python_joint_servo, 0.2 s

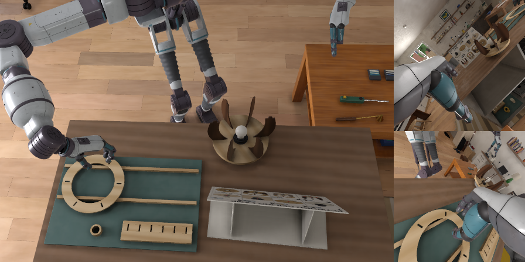R joints 131 93 -106 99 124 -80 -98, 529 -573 120, 15 -3 -99, -12 99 -4, 49, tips 21 23 153, 34 93 154, 9 93 154. L joints 112 113 -82 134 108 -33 -32, 501 435 235, 37 -7 -93, -70 63 -32, 83, tips 21 14 152, 22 -125 154, 8 -54 93. Torso joints 392. Base. Camera 1276 -447 1394, -48 17 -86, 40 91 -4
right.servo_j([2.293, 1.631, -1.844, 1.736, 2.160, -1.392, -1.715])
right.gripper.move(0.049)
right.move_thumb(0.021, 0.023, 0.153)
right.move_index(0.034, 0.093, 0.154)
right.move_middle(0.009, 0.093, 0.154)
left.servo_j([1.963, 1.976, -1.430, 2.342, 1.893, -0.574, -0.553])
left.gripper.move(0.083)
left.move_thumb(0.021, 0.014, 0.152)
left.move_index(0.022, -0.125, 0.154)
left.move_middle(0.008, -0.054, 0.093)
torso.move(0.392)
base.move(0.000, 0.000, 0.000)

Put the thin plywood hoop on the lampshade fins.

right.servo_j([2.335, 1.653, -1.912, 1.636, 2.186, -1.372, -1.676])
right.gripper.move(0.050)
left.servo_j([1.965, 1.975, -1.435, 2.342, 1.887, -0.574, -0.550])
left.move_thumb(0.022, 0.013, 0.152)
left.move_index(0.022, -0.129, 0.153)
torso.move(0.393)
